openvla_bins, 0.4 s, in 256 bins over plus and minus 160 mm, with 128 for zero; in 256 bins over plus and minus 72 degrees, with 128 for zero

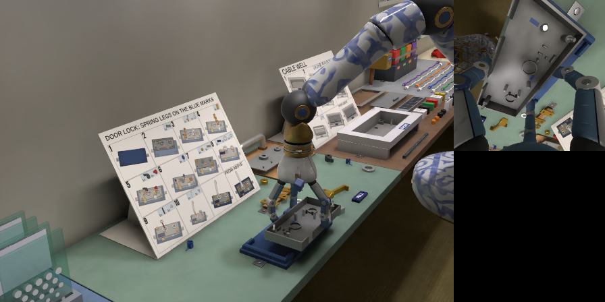R 156 144 1115, 2 93 36, -82 -19 54, 98, tips 0 -72 145, 39 28 147, -43 27 148. Base. Camera 1426, -2 -93 -36

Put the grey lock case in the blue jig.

105 132 143 128 128 128 148 128 128 128 128 128 128 128 128 128 128 128 128
